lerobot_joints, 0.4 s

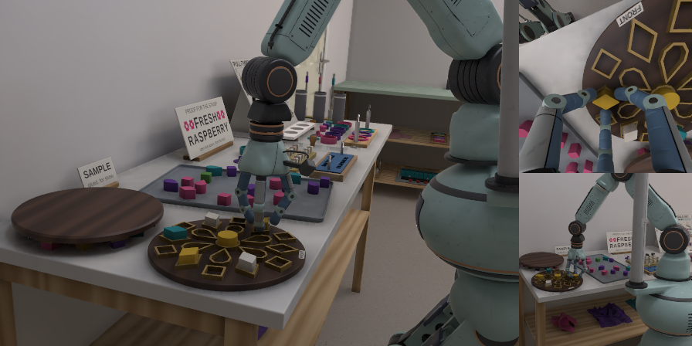R joints -46 34 111 -10 30 7, 300 340 37, -1 0 -100, 67 74 0, 31, tips 0 -24 146, 21 12 146, -21 12 147. Torso joints 280. Base. Camera -58 1112 365, 41 -87 -27, -89 -44 5
{"j1.pos": -46.2, "j2.pos": 34.4, "j3.pos": 110.8, "j4.pos": -10.1, "j5.pos": 30.3, "j6.pos": 6.8, "grip.pos": 22, "thumb_x.pos": 0.0, "thumb_y.pos": -23.5, "thumb_z.pos": 146.4, "index_x.pos": 20.8, "index_y.pos": 11.7, "index_z.pos": 146.2, "middle_x.pos": -20.6, "middle_y.pos": 11.7, "middle_z.pos": 146.7, "t1.pos": 280.4, "forward.pos": 0.0, "left.pos": 0.0, "turn_left.pos": 0.0}

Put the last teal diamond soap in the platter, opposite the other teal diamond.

{"j1.pos": -46.3, "j2.pos": 32.2, "j3.pos": 111.0, "j4.pos": -9.6, "j5.pos": 32.2, "j6.pos": 6.3, "grip.pos": 22, "thumb_x.pos": 0.0, "thumb_y.pos": -23.8, "thumb_z.pos": 146.4, "index_x.pos": 20.9, "index_y.pos": 11.8, "index_z.pos": 146.1, "middle_x.pos": -20.6, "middle_y.pos": 12.3, "middle_z.pos": 146.6, "t1.pos": 280.4, "forward.pos": -0.2, "left.pos": 0.0, "turn_left.pos": 0.0}
